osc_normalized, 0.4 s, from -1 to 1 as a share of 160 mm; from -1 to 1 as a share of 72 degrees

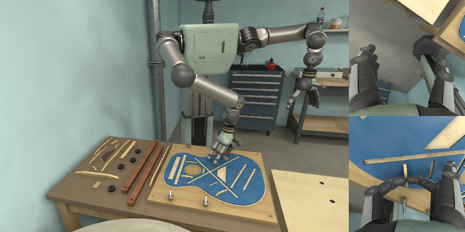R 390 0 36, 2 -10 -99, 41 -91 10, 0, tips 0 -11 129, 23 87 141, 0 7 131, -23 84 143. L 371 415 276, -1 1 -100, 0 -100 -1, 126, tips 0 76 145, 23 -74 147, 0 -74 147, -23 -74 147. Base. Camera 1226 -391 670, -90 15 -41, 17 98 -3

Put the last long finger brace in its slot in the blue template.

[0.002, 0.001, -0.020, -0.003, 0.005, 0.000, 0.99, 0.000, 0.000, 0.000, 0.000, 0.000, 0.000, 0.000, 0.000, 0.000, 0.000, 0.000, 0.000, 0.000, 0.000, 0.000, 0.000, 0.000, 0.000, -1.00, 0.000, 0.000, 0.000, 0.000, 0.000, 0.000, 0.000, 0.000, 0.000, 0.000, 0.000, 0.000, 0.000, 0.000, 0.000]
